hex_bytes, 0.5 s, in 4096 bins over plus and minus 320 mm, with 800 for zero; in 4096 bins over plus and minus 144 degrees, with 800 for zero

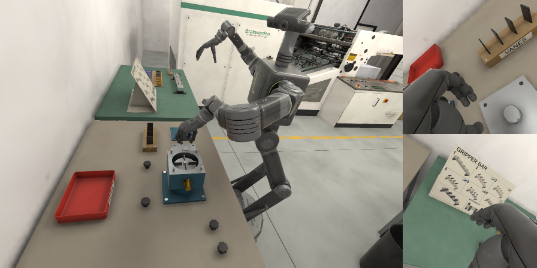R 70 275 1331, 0 100 0, -100 0 2, 96, tips 15 -12 123, 21 106 124, 4 106 125, -13 107 122, -28 104 102. L -3 536 756, -1 100 -1, 98 1 20, 32, tips 15 -23 124, 23 -71 125, 7 -70 126, -10 -40 66, -22 -39 60. Base. Camera 641, 7 54 84, 99 -13 0

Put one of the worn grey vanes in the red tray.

80A7F67FA7FF7FF8000008008008008008008008008008008008008008008008004B37655DF801802800DE48037E17FD8008217FD7FF8197FD7FD800801800800800800800800
